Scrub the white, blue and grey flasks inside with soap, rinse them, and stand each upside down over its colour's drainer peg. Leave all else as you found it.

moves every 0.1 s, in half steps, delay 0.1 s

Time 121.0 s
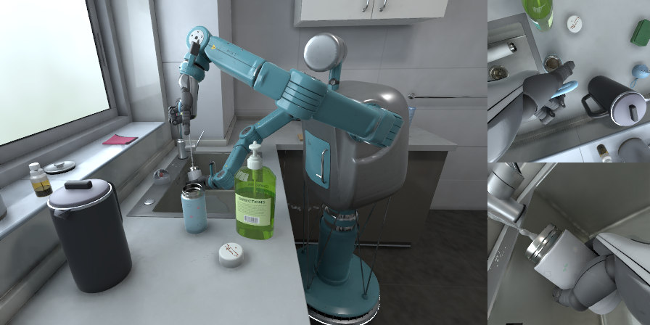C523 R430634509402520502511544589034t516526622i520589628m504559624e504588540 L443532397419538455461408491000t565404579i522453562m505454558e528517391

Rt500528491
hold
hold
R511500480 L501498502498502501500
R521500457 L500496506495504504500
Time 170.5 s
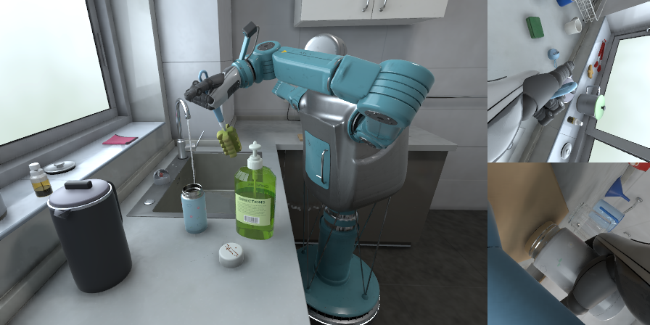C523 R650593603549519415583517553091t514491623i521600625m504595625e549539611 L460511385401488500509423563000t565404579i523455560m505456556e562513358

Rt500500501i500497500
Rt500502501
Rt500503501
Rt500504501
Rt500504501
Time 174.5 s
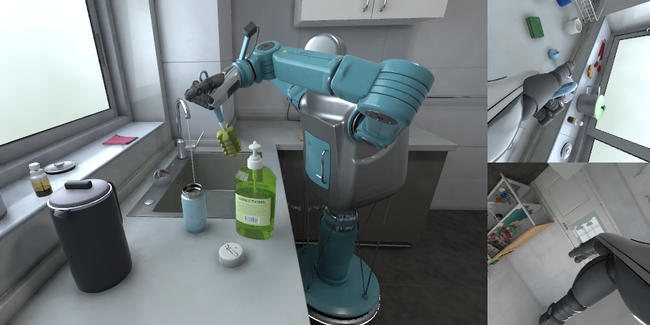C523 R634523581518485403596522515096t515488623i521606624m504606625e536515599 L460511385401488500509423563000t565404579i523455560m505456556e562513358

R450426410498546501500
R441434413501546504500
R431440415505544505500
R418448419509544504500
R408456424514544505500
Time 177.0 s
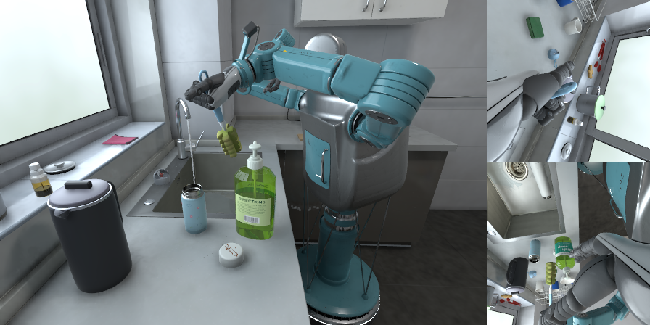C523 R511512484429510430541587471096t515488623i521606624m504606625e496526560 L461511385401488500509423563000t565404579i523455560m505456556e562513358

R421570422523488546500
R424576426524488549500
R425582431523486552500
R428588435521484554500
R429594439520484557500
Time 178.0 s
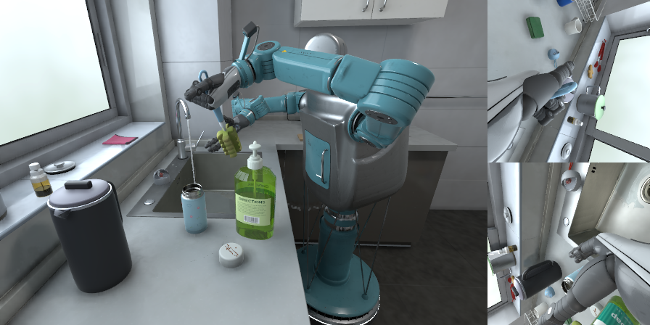C523 R470557445456484412448585511096t515488623i521606624m504606625e492555550 L460511385401489500509423563000t565404579i523455560m505456556e562513358

R453594440520474559500
R460590438522472558500
R467586434524470556500e504530453
R475580432526470555500e503520441
R480570433525472553500e503520437
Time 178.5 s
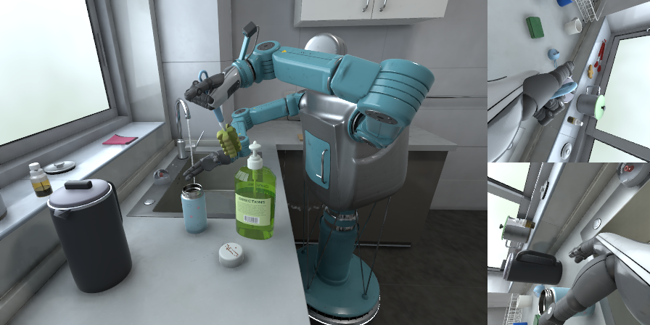C523 R460582428487488402410544506096t515488623i521606624m504606625e494567543 L460511385401489500509423563000t565404579i523455560m505456556e562513358

R483562436525474547500e508524438
R488548449522478535500
R492532465515484525500
R495516481508492514500
hold
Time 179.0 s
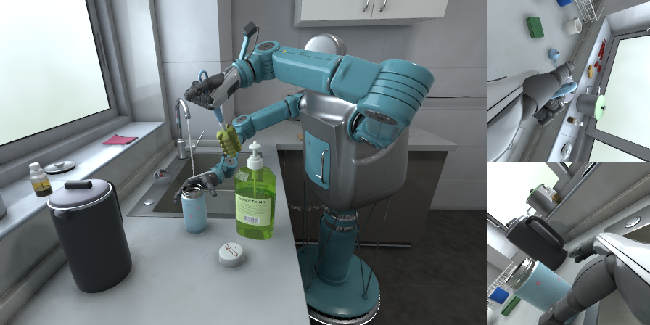C523 R457597414510508401401507490096t515488623i521606624m504606625e496573529 L460511385401488500509423563000t565404579i523455560m505456556e562513358

hold
hold
hold
hold
R500500500
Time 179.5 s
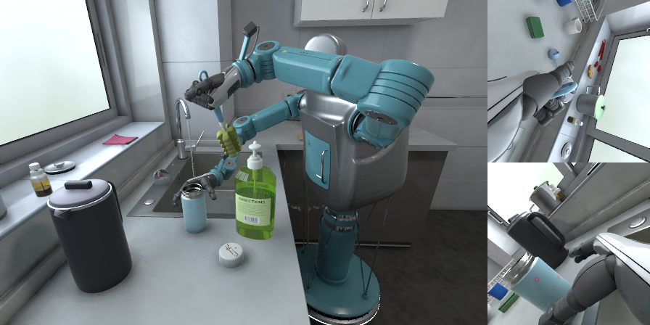C523 R457598413511509401401505489096t515488623i521606624m504606625e496573528 L460511385401488500509423563000t565404579i523455560m505456556e562513358

hold
hold
hold
hold
hold
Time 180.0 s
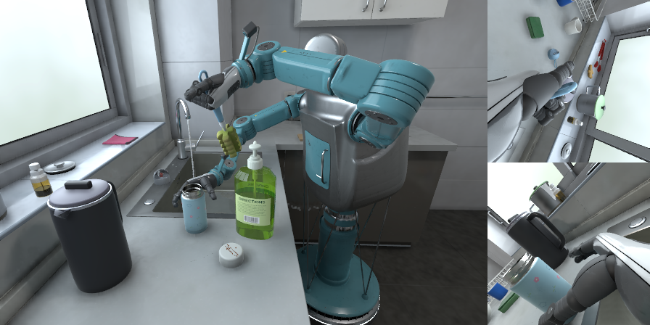C523 R457598413511509401401505489096t515488623i521606624m504606625e496573528 L460511385401488500509423563000t565404579i523455560m505456556e562513358

hold
hold
hold
hold
hold
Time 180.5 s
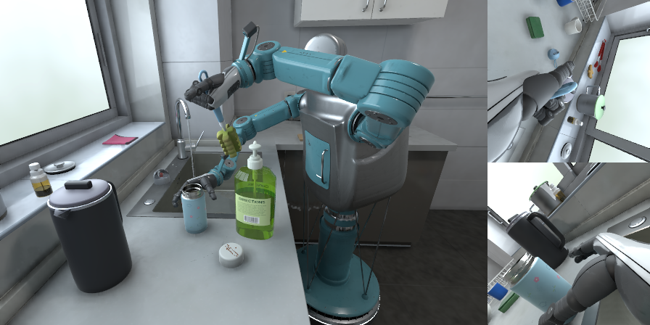C523 R457598413511509401401505489096t515488623i521606624m504606625e496573528 L460511385401488500509423563000t565404579i523455560m505456556e562513358

hold
hold
hold
hold
hold
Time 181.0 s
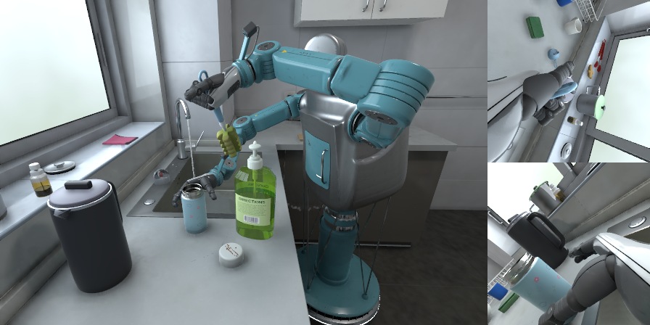C523 R457598413511509401401505489096t515488623i521606624m504606625e496573528 L460511385401488500509423563000t565404579i523455560m505456556e562513358

hold
hold
hold
hold
hold
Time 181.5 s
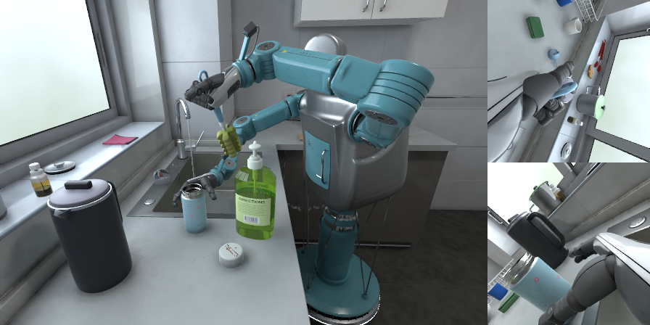C523 R457598413511509401401505489096t515488623i521606624m504606625e496573528 L460511385401488500509423563000t565404579i523455560m505456556e562513358

hold
hold
hold
hold
hold
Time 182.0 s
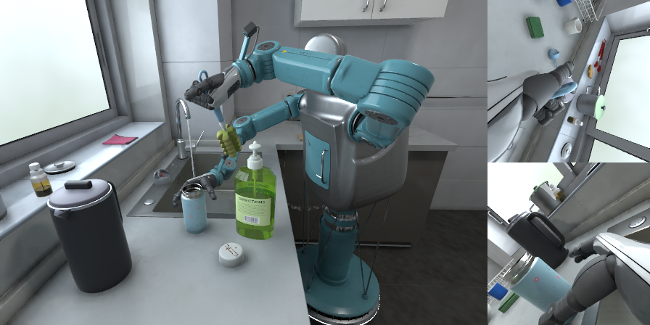C523 R457598413511509401401505489096t515488623i521606624m504606625e496573528 L460511385401488500509423563000t565404579i523455560m505456556e562513358

hold
hold
hold
hold
hold
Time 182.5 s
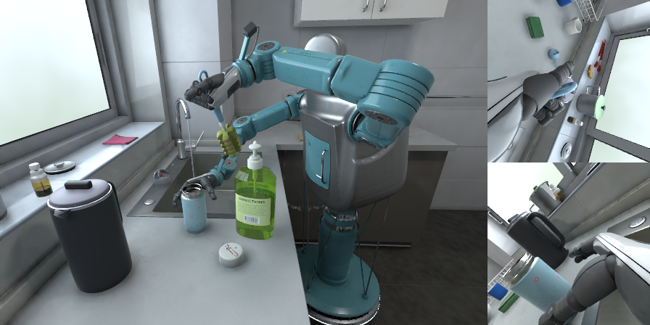C523 R457598413511509401401505489096t515488623i521606624m504606625e496573528 L460511385401488500509423563000t565404579i523455560m505456556e562513358

hold
hold
hold
hold
hold
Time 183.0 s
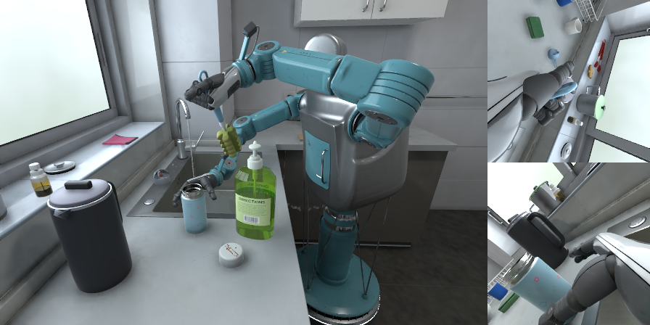C523 R457598413511509401401505489096t515488623i521606624m504606625e496573528 L460511385401488500509423563000t565404579i523455560m505456556e562513358

hold
hold
hold
hold
hold
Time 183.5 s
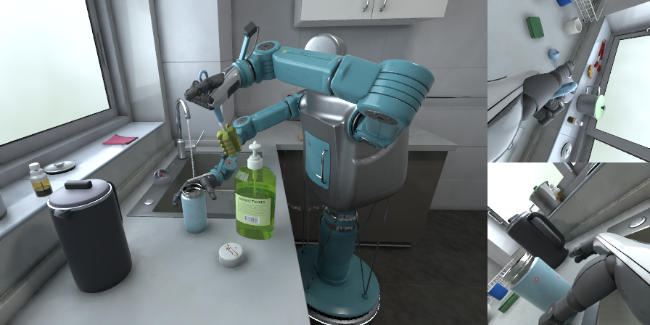C523 R457598413511509401401505489096t515488623i521606624m504606625e496573528 L460511385401488500509423563000t565404579i523455560m505456556e562513358

hold
hold
hold
hold
hold
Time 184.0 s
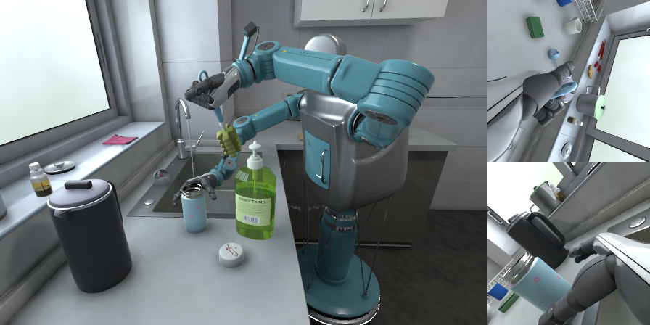C523 R457598413511509401401505489096t515488623i521606624m504606625e496573528 L460511385401488500509423563000t565404579i523455560m505456556e562513358

hold
hold
hold
hold
hold
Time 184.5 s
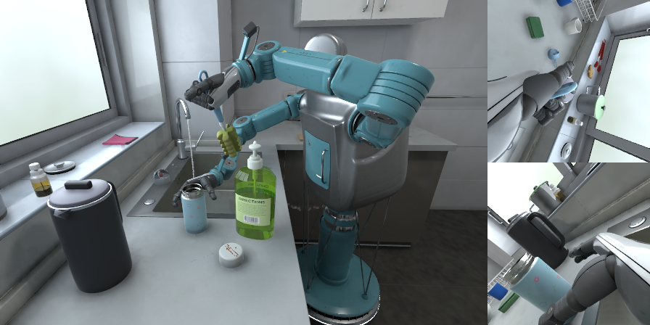C523 R457598413511509401401505489096t515488623i521606624m504606625e496573528 L460511385401488500509423563000t565404579i523455560m505456556e562513358

hold
hold
hold
hold
hold
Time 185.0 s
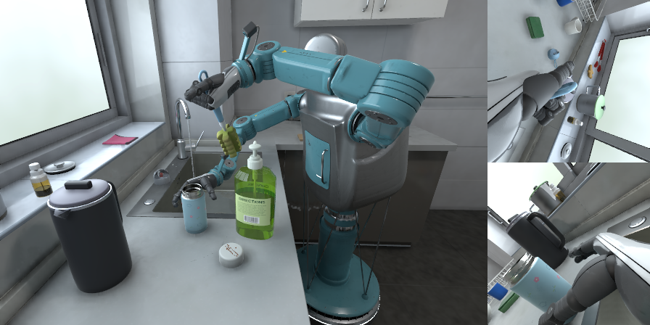C523 R457598413511509401401505489096t515488623i521606624m504606625e496573528 L460511385401488500509423563000t565404579i523455560m505456556e562513358

hold
hold
hold
hold
hold
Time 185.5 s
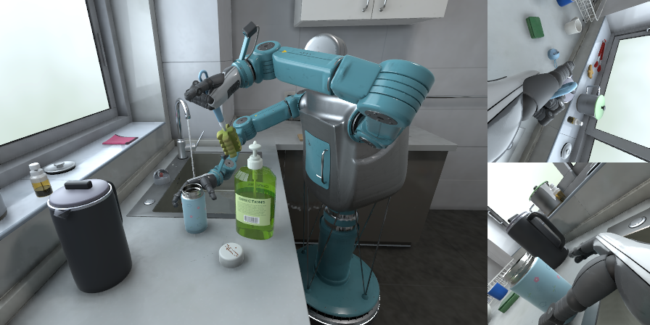C523 R457598413511509401401505489096t515488623i521606624m504606625e496573528 L460511385401488500509423563000t565404579i523455560m505456556e562513358

hold
hold
hold
hold
R504502478t500505501i500499500m500499500
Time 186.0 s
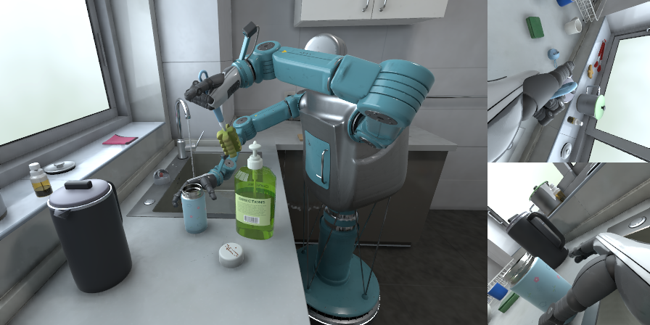C523 R457598413511509401401505489096t515488623i521606624m504606625e496573528 L460511385401488500509423563000t565404579i523455560m505456556e562513358

R509506456t500509501i500495501m500495500
R511506441i500495501
R509506442t500506500i500493501m500495500
R508506446t500505500i500494500m500495500
R507506450t500506500m500495500
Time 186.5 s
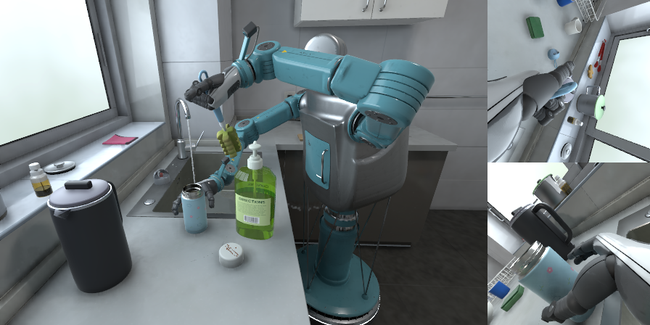C523 R459599402511509401401505489088t516497624i521600625m504601625e499575517 L460511385401488500509423563000t565404579i523455560m505456556e562513358

R506504455t499506500i500496500m500495500
R504504462t500507500i500495500m500495500
R502504477t500506500i500495500m500495500
Rt500506500i500495500m500495500
Rt500505500i500495500m500495500
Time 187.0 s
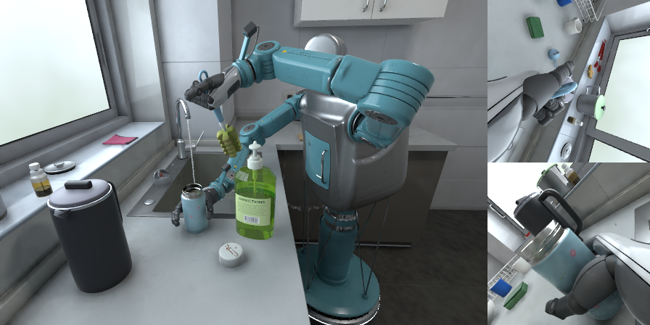C523 R460600391511509401401505489071t515507624i521591625m504594625e505576505 L461511385401488500509423563000t565404579i523455560m505456556e562513358

Rt500504500i500495500m500495500
Rt500504500i500495500m500495500
Rt500504500i500495500m500495500
Rt500504500i501495500m500495500
Rt500503500i501495500m500495500
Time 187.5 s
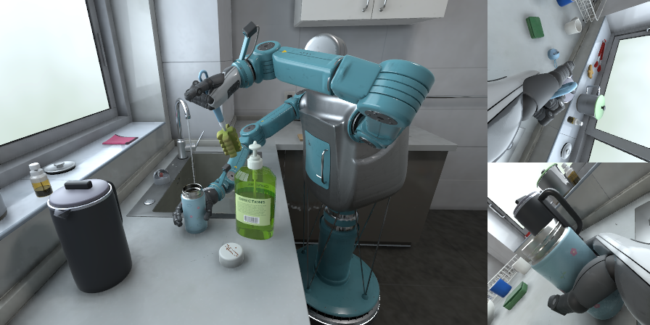C523 R460600391511509401401505489057t515513624i521583625m504586625e505576505 L460511385401488500509423563000t565404579i523455560m505456556e562513358

Rt500498500i500495500m500495500
Ri500495500m500495500
Ri500501500m500495500
Ri500502500m500495500
Rm500495500
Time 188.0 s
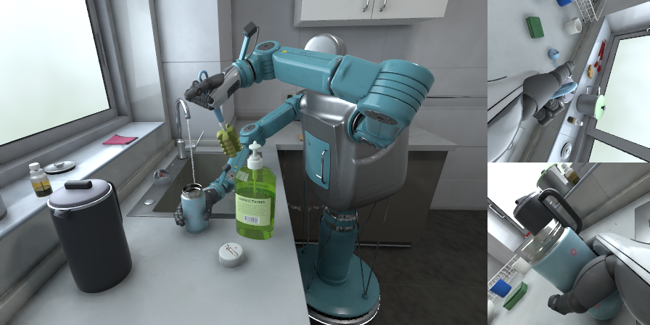C523 R460600391511509401401505489050t515512624i521577625m504578625e505576505 L460511385401488500509423563000t565404579i523455560m505456556e562513358

Rm500495500
Rm500495500
Rm500495500
Rm500495500
Rm500495500
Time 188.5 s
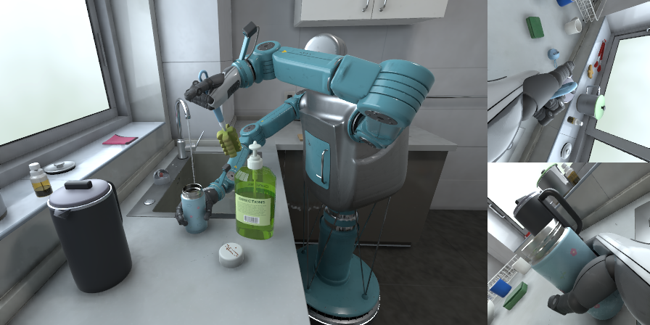C523 R460600391511509401401505489048t515512624i521579625m504570625e505576505 L460511385401488500509423563000t565404579i523455560m505456556e562513358

Rm500495500
Rm500495500
Rm500495500
Rt500503500i500499500m499500500
Rt501517498i500490499m500496498
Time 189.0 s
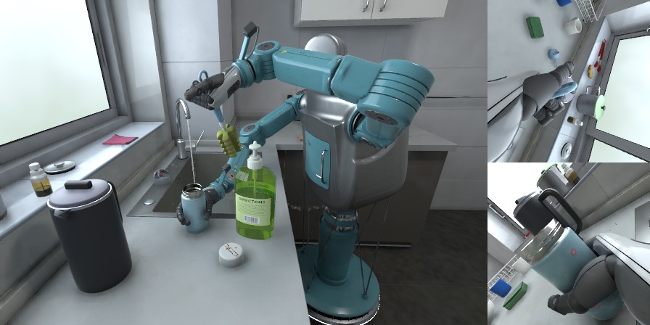C523 R460600391511509401401505489044t515512624i521579625m504563625e505576505 L460511385401488500509423563000t565404579i523455560m505456556e562513358

Rt502532493i499480496m500492496
Rt503539488i499475494m501487494
Rt503533490i499481495m501486494
Ri500485497
Rt502530491
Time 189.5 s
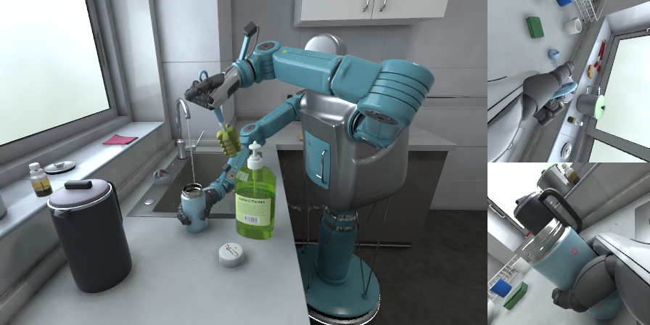C523 R460600391511509401401505489027t516523622i521568623m505561624e505576505 L460511385401488500509423563000t565404579i523455560m505456556e562513358

Ri500487497
R500484500
R500458500
R501436512503496497500
R508428529506486492500
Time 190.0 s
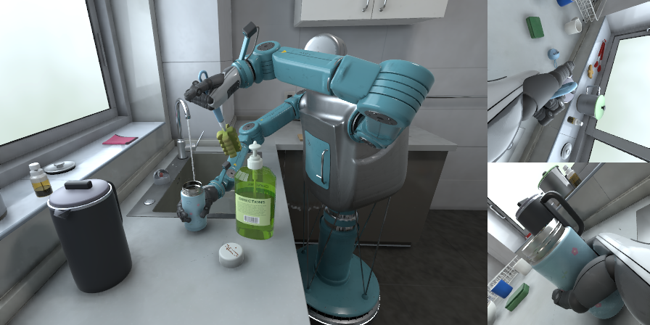C523 R460596391511509401401505490027t515522622i522568623m505561624e503573506 L460511385401488500509423563000t565404579i523455560m505456556e562513358

R518440559514472484500e446396577
R531460591522458473500e451390601
R540478614528452467500
R547490618532452464500
R549492617534452466500 L498506507505500496500
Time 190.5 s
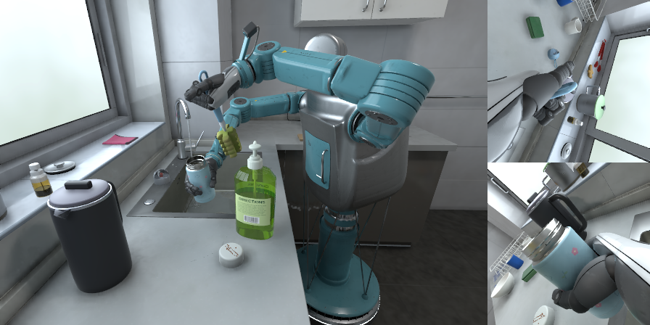C523 R467584410539518410409526467027t515522622i522568623m505561624e491549527 L460511385401488500509423563000t565404579i523455560m505456556e562513358

R551494617534454466500e502442568 L494516516514502490500
R553496616535456468500 L484534531525504485500
R554496614535456468500 L475550546535506482500
R551500610535458468500 L466562549533504485500
R548500607533462470500t504531491i499488498 L456566543525500493500i500499497m500498498
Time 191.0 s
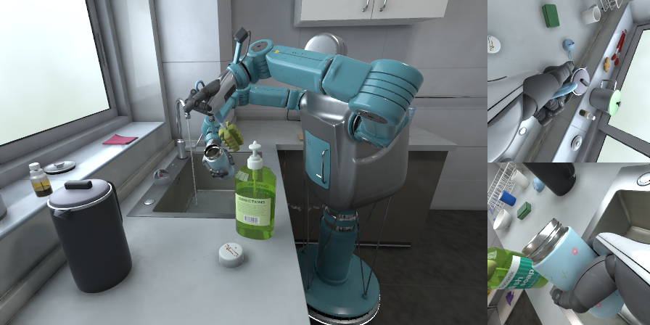C523 R482583441576523439440563450027t515522622i522568623m505561624e492535545 L457519391400497501503413550000t565404579i523455560m505456556e557513361

R541500590530468475500 L460560534518496497500
R533500568524474481500e504484505 L468546526511496501500
R519500540514482490500 L481528514m501498498
R509500518 L493512504502500499500i500497495m501495496
L500502500502500499500
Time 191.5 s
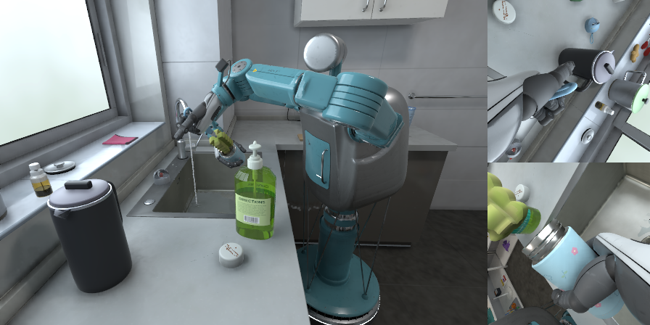C523 R493583462592517464467583454028t515522623i521568623m505561624e493531550 L448532399400500499500407537000t565404579i523456561m504456556e548518365

R500500500502498499500
hold
hold
hold
hold
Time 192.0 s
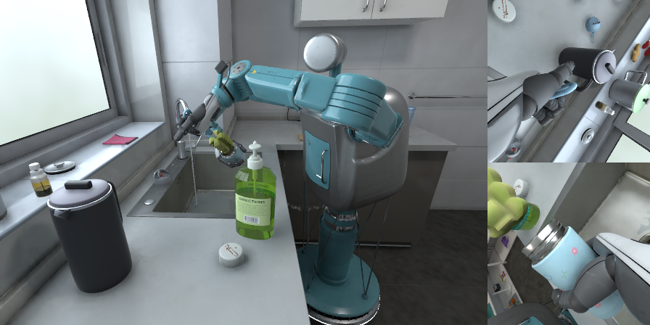C523 R493583463593517466468583455028t515522623i521568623m505561624e493531550 L448533399400500499500407536000t565404579i523455560m504456556e548518365

hold
hold
hold
hold
hold
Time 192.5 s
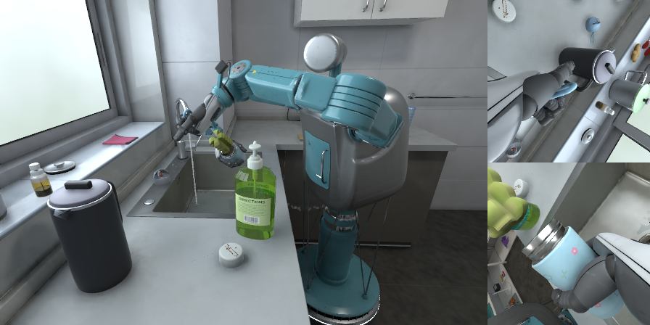C523 R493583463593517466468583455028t515522623i521568623m505561624e493531549 L448533399400500499500407536000t565404579i523455560m504456556e548518365

hold
hold
hold
hold
hold
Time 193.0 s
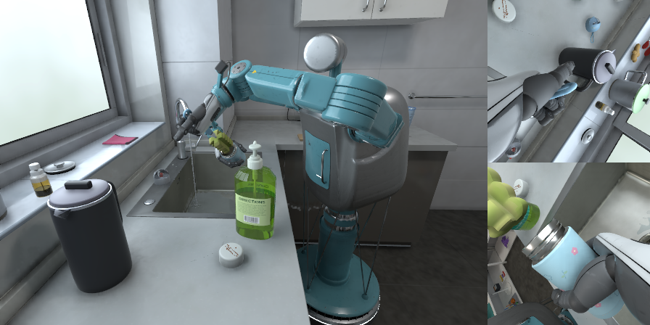C523 R493583463593517466468583455028t515522623i521568623m505561624e493531549 L448533399400500499500407536000t565404579i523455560m504456556e548518365

hold
hold
hold
hold
hold
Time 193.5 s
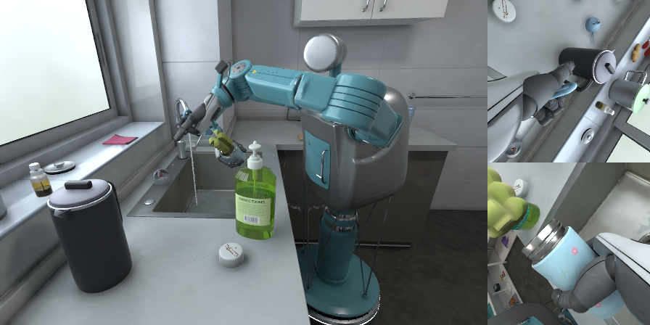C523 R493583463593517466468583455028t515522623i521568623m505561624e493531549 L448533399400500499500407536000t565404579i523455560m504456556e548518365

hold
hold
hold
hold
hold
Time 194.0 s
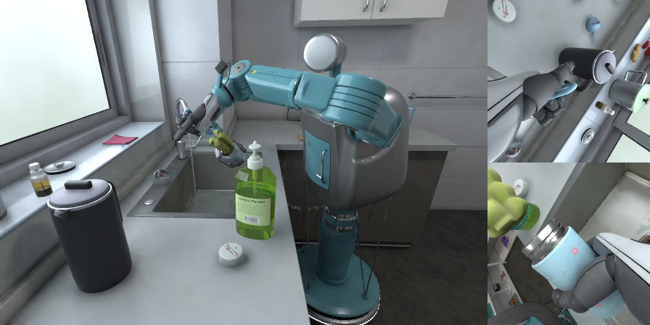C523 R493583463593517466468583455028t515522623i521568623m505561624e493531550 L448533399400500499500407536000t565404579i523455560m504456556e548518365

hold
hold
hold
hold
hold
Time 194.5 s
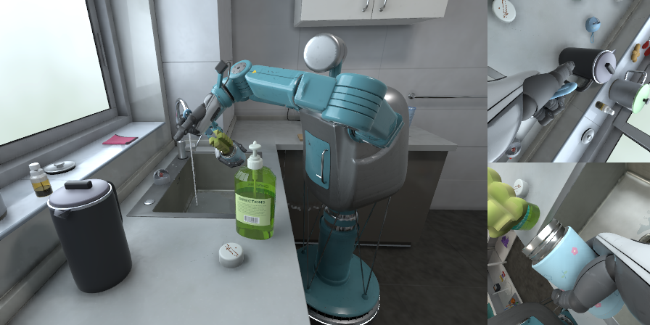C523 R493583463593517466468583455028t515522623i521568623m505561624e493531550 L448533399400500499500407536000t565404579i523455560m504456556e548518365

hold
hold
hold
hold
hold
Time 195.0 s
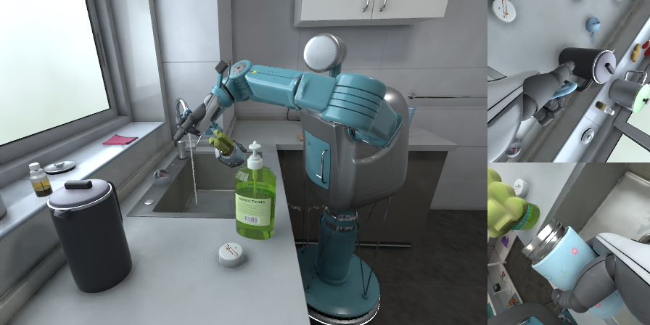C523 R493583463593517466468583455028t515522623i521568623m505561624e493531550 L448533399400500499500407536000t565404579i523455560m504456556e548518365

hold
Rt504532490
hold
hold
hold
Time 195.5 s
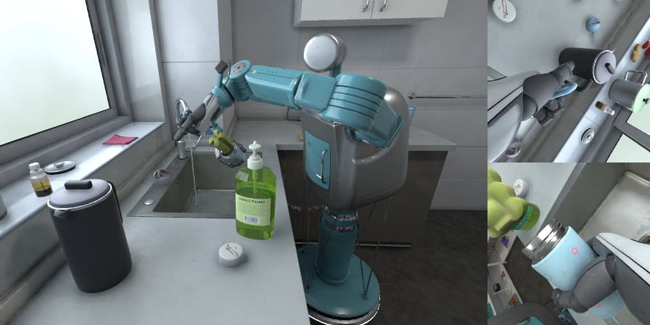C523 R493583463593517466468583455027t516522622i521568623m505561624e493531549 L448533399400500499500407536000t565404579i523455560m504456556e548518365

hold
hold
hold
hold
hold
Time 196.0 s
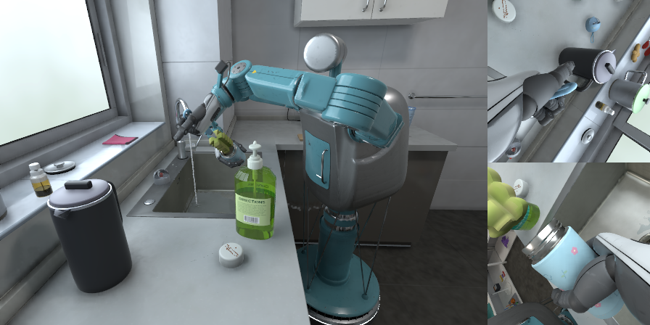C523 R493583463593517466468583455027t516522622i521568623m505561624e493531550 L448533399400500499500407536000t565404579i523455560m504456556e548518365

hold
hold
hold
hold
hold
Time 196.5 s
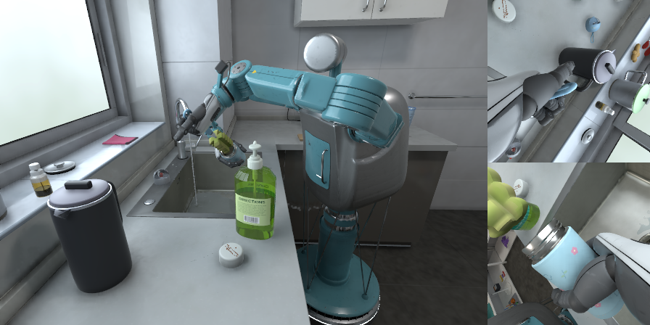C523 R493583463593517466468583455027t516522622i521568623m505561624e493531550 L448533399400500499500407536000t565404579i523455560m504456556e548518365

hold
hold
hold
hold
hold
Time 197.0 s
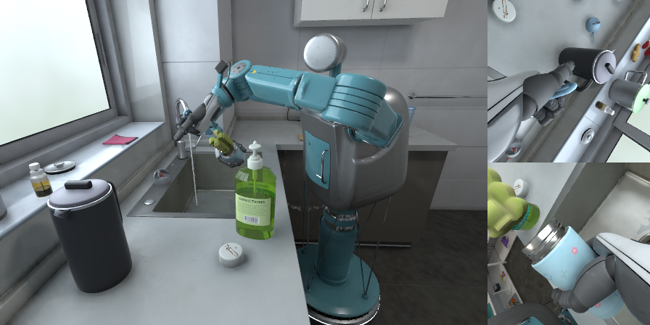C523 R493583463593517466468583455027t516522622i521568623m505561624e493531550 L448533399400500499500407536000t565404579i523455560m504456556e548518365

hold
hold
hold
hold
hold
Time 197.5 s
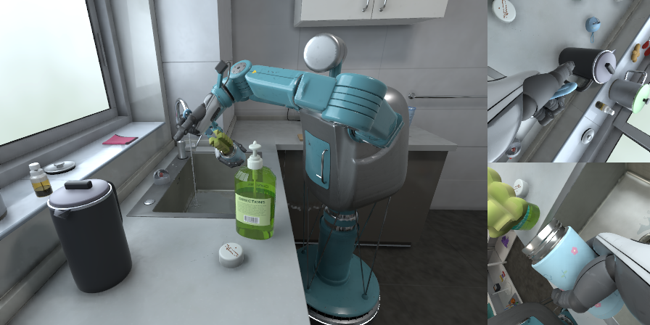C523 R493583463593517466468583455027t516522622i521568623m505561624e493531550 L448533399400500499500407536000t565404579i523455560m504456556e548518365

hold
hold
hold
hold
hold
